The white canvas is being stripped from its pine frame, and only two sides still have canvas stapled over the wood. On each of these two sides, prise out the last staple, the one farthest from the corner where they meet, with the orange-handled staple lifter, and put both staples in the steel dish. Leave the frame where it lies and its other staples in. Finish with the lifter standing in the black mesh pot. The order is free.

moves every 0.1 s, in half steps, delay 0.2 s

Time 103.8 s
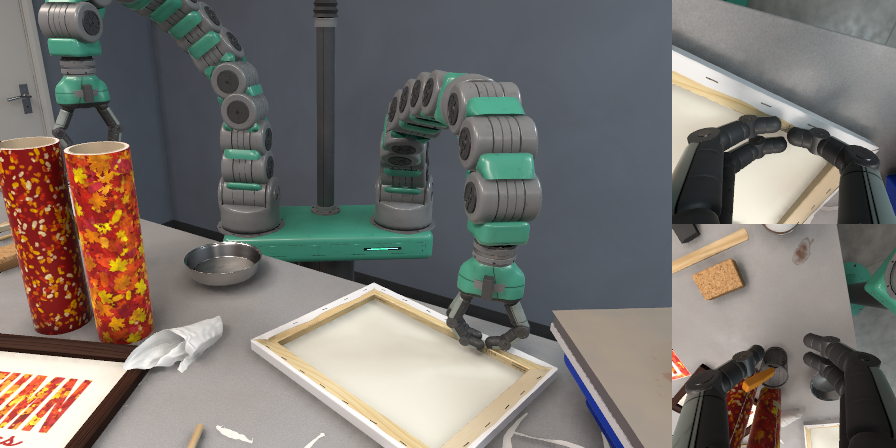C521 R376562503500600500577500564043t500470646i512529647m488529647e393486563 L554616417500600500592500461002t500512630i512489631m488497631e548532478

hold
hold
hold
hold
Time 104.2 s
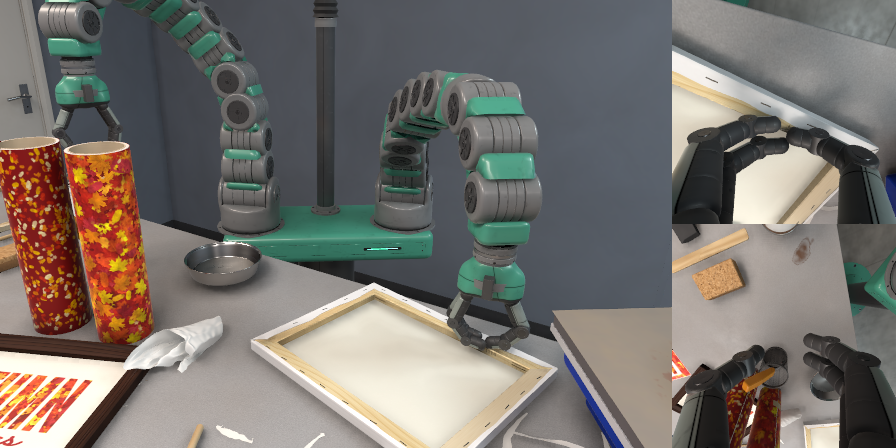C521 R376562503500600500577500564043t500470646i512529647m488529647e393486563 L554616417500600500592500461000t500511629i512489631m488498629e548532478

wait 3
L500498500
L500494500
L500488500
L500484500
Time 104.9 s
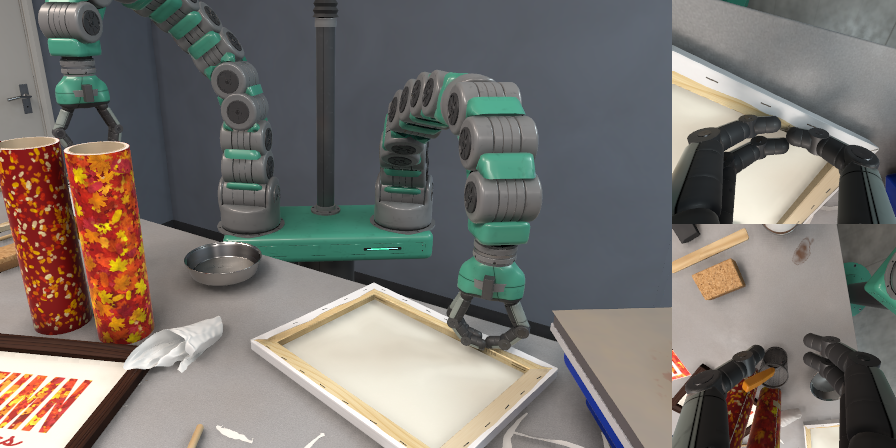C521 R376562503500600500577500564043t500470646i512529647m488529647e393486563 L554616417500600500592500461000t500511629i512489631m488498629e548532478

L500484500
L500484500
L500486498
L500488498
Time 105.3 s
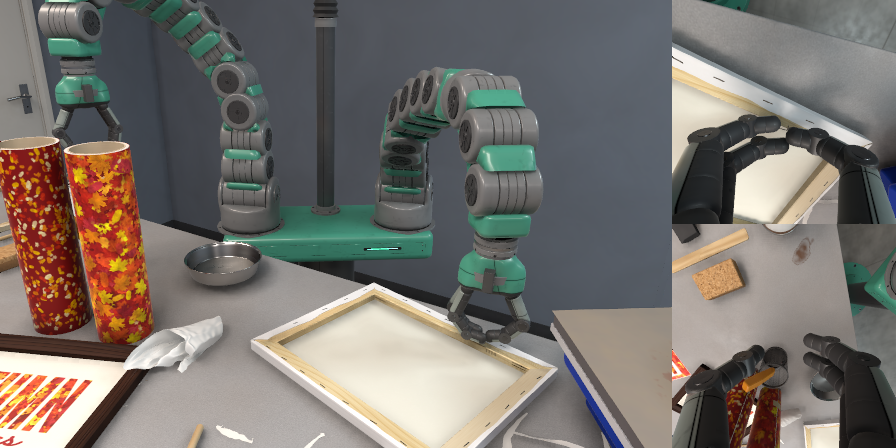C521 R376562503500600500577500564043t500470646i512529647m488529647e393486563 L554613417500600500592500461000t500511629i512489632m488498629e548530479

hold
hold
hold
L490496506498500500500
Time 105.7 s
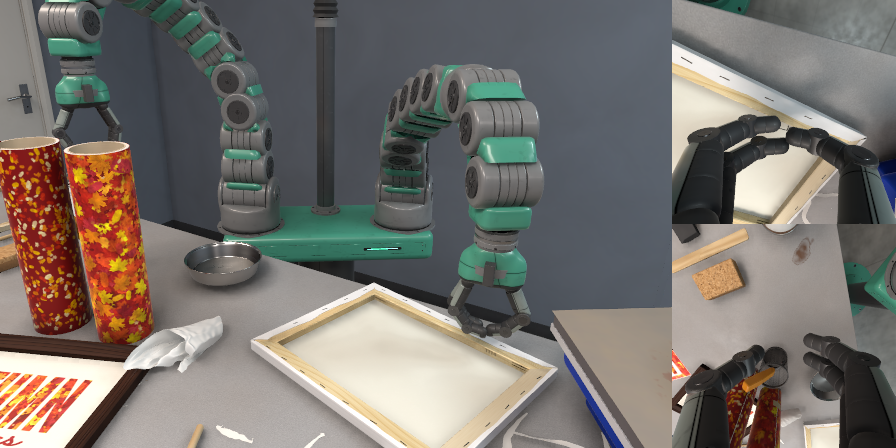C521 R376562503500600500577500564043t500470646i512529647m488529647e393486563 L553611417500600500592500461000t500511629i512489632m488498629e548529479

L478492513496500502500
L459484523490498502500
L443482534488496504500
L433478540484496503500
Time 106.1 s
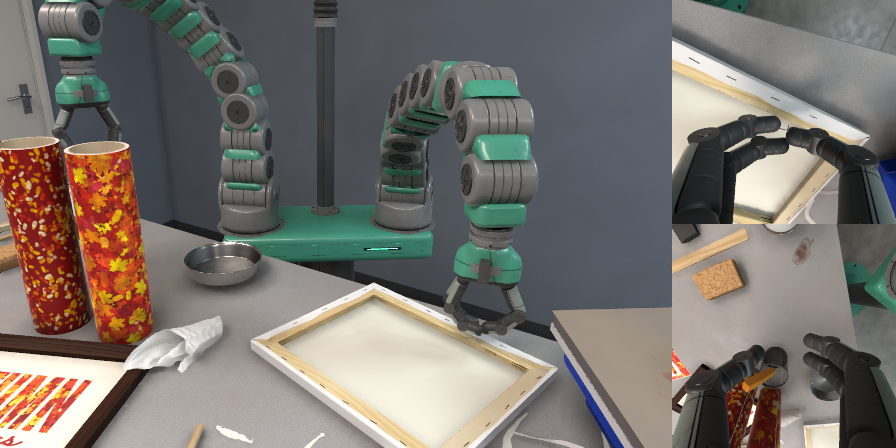C521 R376562503500600500577500564043t500470646i512529647m488529647e393486563 L551610418500600498592499461000t500511629i512489632m488498629e547527481

L429474542482496503500
L427472542482496503500
L427476542484496505500
L426476544486496506500
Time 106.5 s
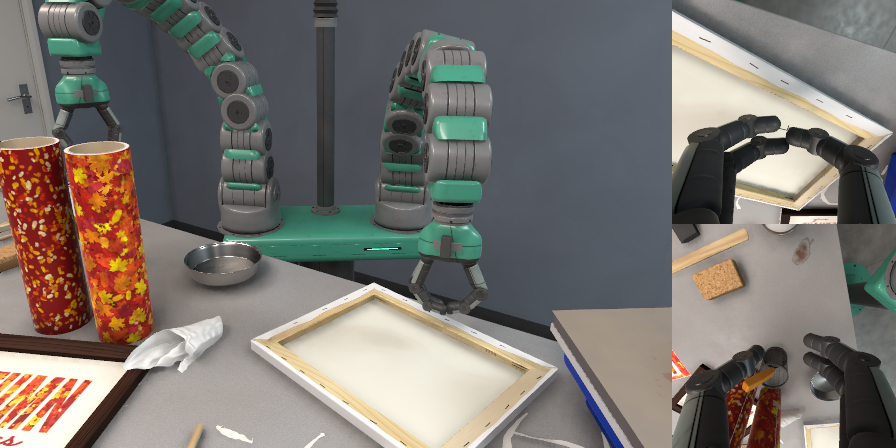C521 R376562503500600500577500564043t500470646i512529647m488529647e393486563 L538605426498599486593497464000t500511629i512489632m488498629e544515495

L424482545490498504500
L420484543494496506500
L416492545498496506500
L412492547500496506500
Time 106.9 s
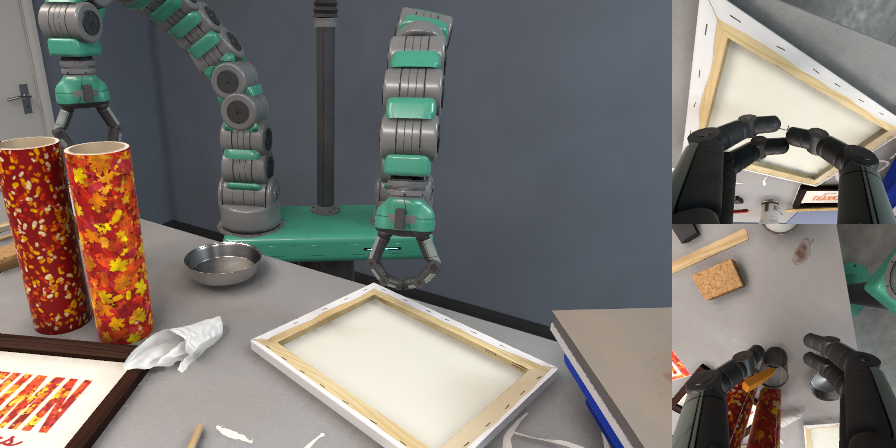C521 R376562503500600500577500564043t500470646i512529647m488529647e393486563 L521600435496597475594495467000t500511629i512489632m488498629e536506508

L412496547504496506500
L412496547506496506500
L412498547504498506500
L412498547504498506500
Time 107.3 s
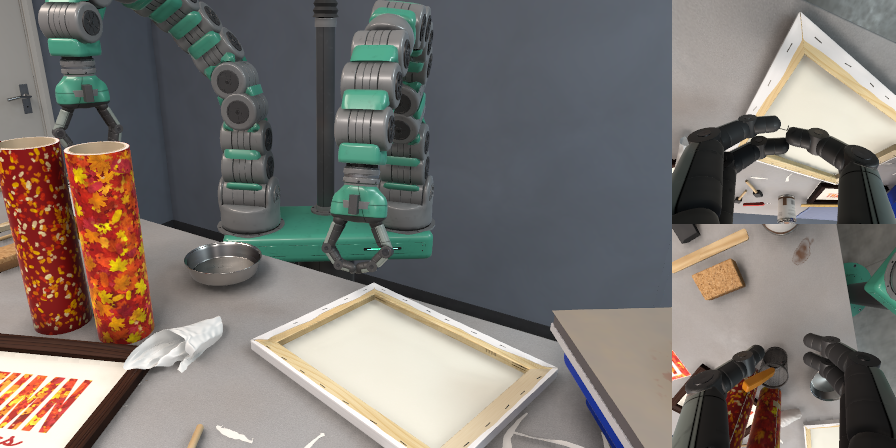C521 R376562503500600500577500564043t500470646i512529647m488529647e393485563 L503599445494596474595498470000t500511629i512489632m488498629e525502516

L412498547504496506500
L412496547504496506500
L412496547504496506500
L412498547506496506500
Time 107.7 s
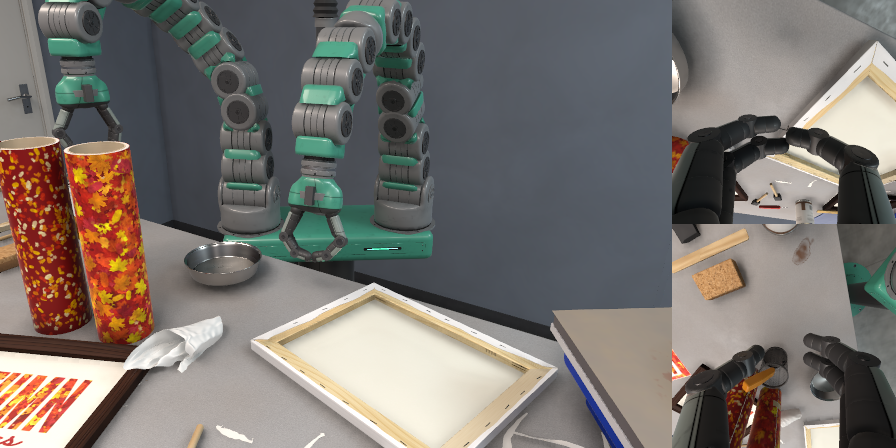C521 R376562503500600500577500564043t500470646i512529647m488529647e393485563 L484598455491597477596503473000t500511629i512489632m488498629e513501523

L414498547506496504500
L416504545508498502500
L421510541510498500500
L427518538514496494500
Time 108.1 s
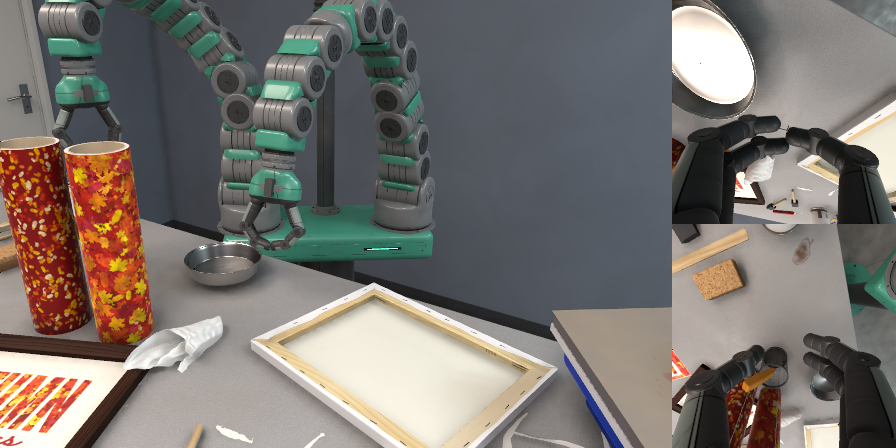C521 R376562503500600500577500564043t500470646i512529647m488529647e393485563 L465598466488597479597507476000t500511629i512489632m488498629e501501529

L435526536518496493500
L445534528518498493500
L459540519514498490500
L476548511512498490500
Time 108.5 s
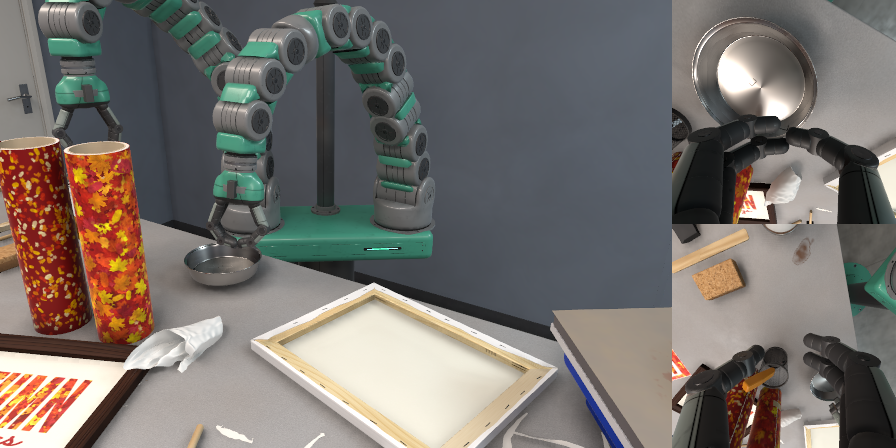C521 R376562503499600500577500564043t500470646i512529647m488529647e393485563 L449601475492599489598506479000t500511629i512489632m488498629e488505529

L486546506510500494500
L494542502506500496500
L498532502504500498500
L500518500
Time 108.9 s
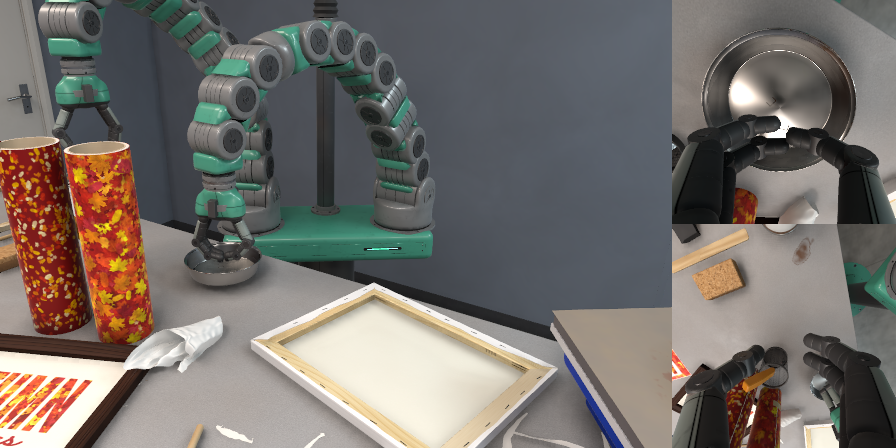C521 R376562503500600500577500564043t500470646i512529647m488529647e393486563 L443611478499600498598501481000t500511629i512489632m488498629e479513523

L500510498500500500500
L500504500
L500502500
hold
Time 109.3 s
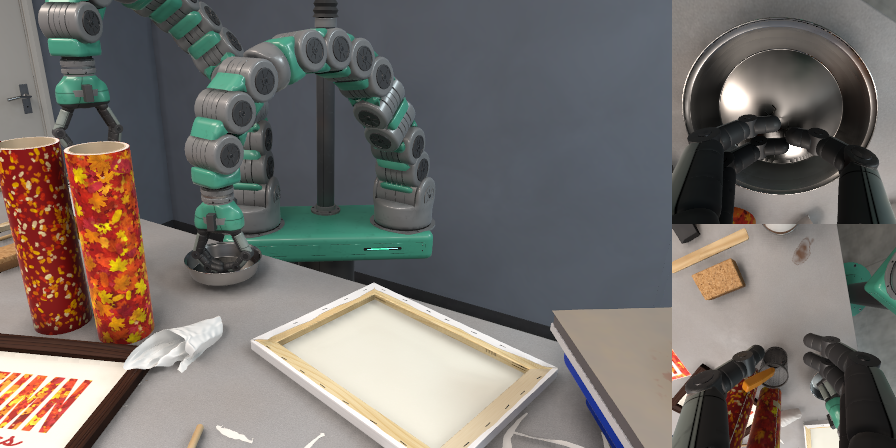C521 R376562503500600500577500564043t500470646i512529647m488529647e393486563 L442616478500600500598500481000t500511629i512489632m488498629e477516521

hold
Lt500498499i500504498
Lt500499499i500501499
Lt500501500i500499500m500499500
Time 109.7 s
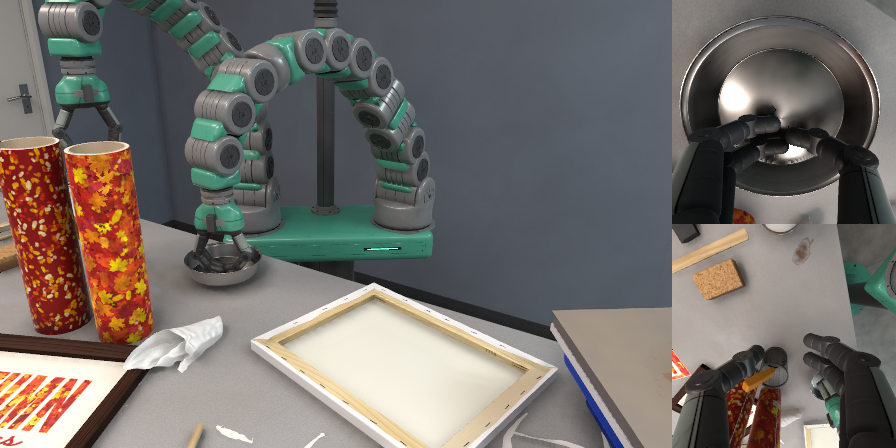C521 R376562503500600500577500564043t500470646i512529647m488529647e393486563 L442616478500600500598500481000t500511629i512489632m488498629e477516521

Lt500502500i500498500m500498500
Lt500503500i500497500m500497500
Lt500506500i500494500m500489501
Lt500504500i500497499m500489501
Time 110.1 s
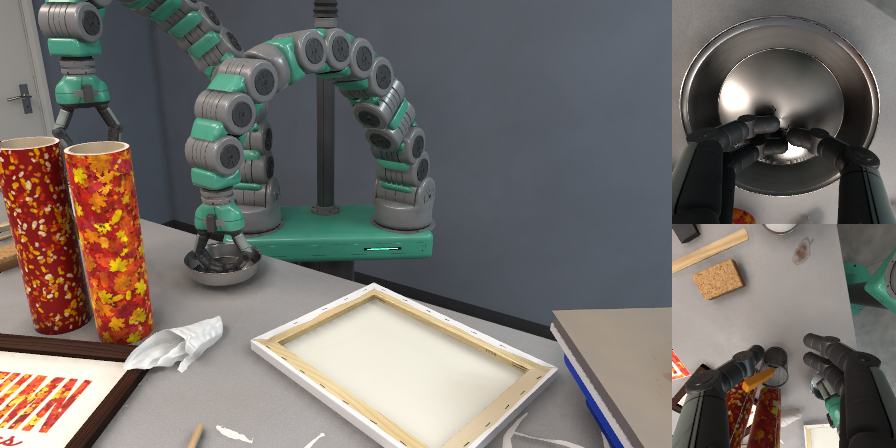C521 R376562503500600500577500564043t500470646i512529647m488529647e393486563 L442616478500600500598500481002t500512629i512488632m488497629e477516521

Li500499499
Lm500495501
hold
hold
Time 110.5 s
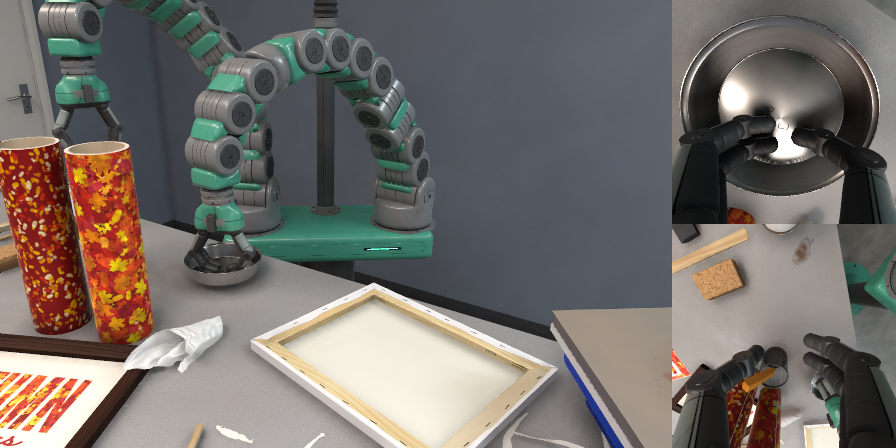C521 R376562503500600500577500564043t500470646i512529647m488529647e393486563 L442616478500600500598500481014t500516629i512484631m488487630e477516521

hold
L500488500t500505500i500495500m500494500
L500474500t500511502i500490500m500489500
L500456500t500515501i500485500m500484500
L504442502t500516505i500482507m500482507
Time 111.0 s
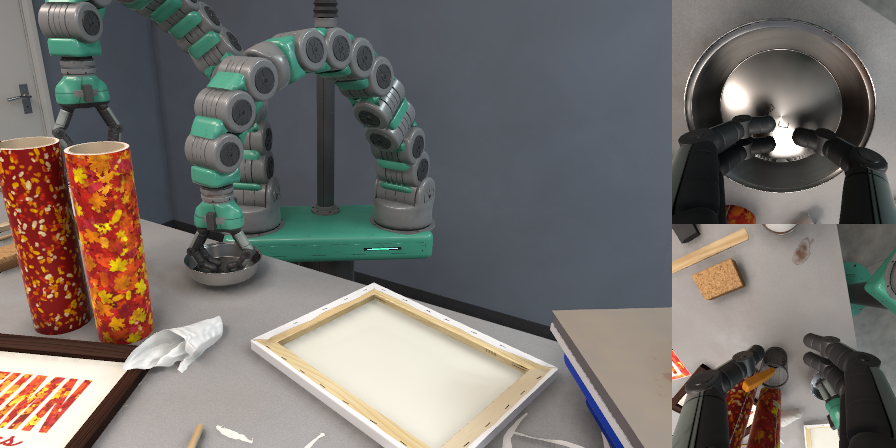C521 R376562503500600500577500564043t500470646i512529647m488529647e393486563 L442614478500600500598500481019t500518629i512483631m488483631e478516522

L516436509498500502500t500515510i500481514m500481514
L530436515494500504500t500518514i500485513m500485513
L549440528490500506500t500518511i500484509m500484509
L565444536488500508500t500518506i500483504m500484504
